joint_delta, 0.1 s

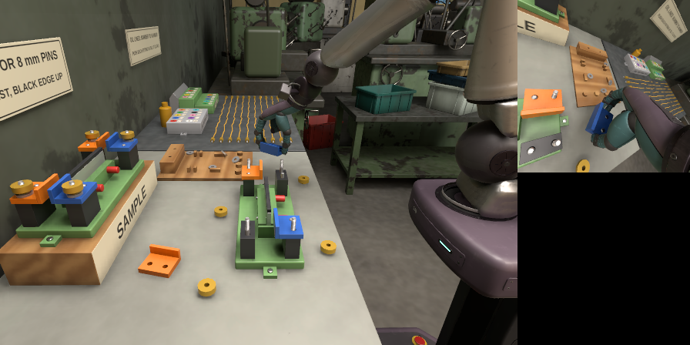R joints 13 14 -25 117 14 14 -9, 443 -259 98, -1 0 -100, 78 -63 -1, 52, tips 15 12 124, 23 79 125, 6 79 125, -10 43 56, -22 42 51. Torso joints 625. Base. Camera 502 531 408, -3 -90 -44, -100 2 1

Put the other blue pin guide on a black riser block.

R234511280502314537835485t502525496i499488498m500488498r500500500l501499501 B500500500
